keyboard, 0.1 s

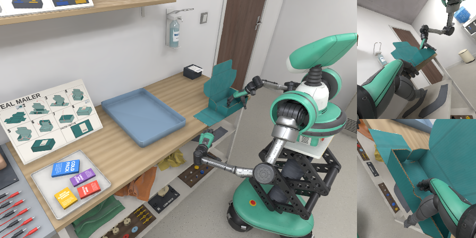R 447 842 1272, 7 100 -1, -95 7 31, 96, tips 15 -12 123, 21 106 124, 4 101 125, -13 107 121, -28 103 103. L 249 902 993, 32 62 72, -24 78 -57, 42, tips 15 -18 125, 21 -75 125, 4 -75 125, -13 -76 121, -27 -78 109. Base. Camera 1643, 3 61 79, 100 -5 0

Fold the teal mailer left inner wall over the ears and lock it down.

R> d1 r1 s3 q1 x9 middle 0 1 0 L> a2 s3
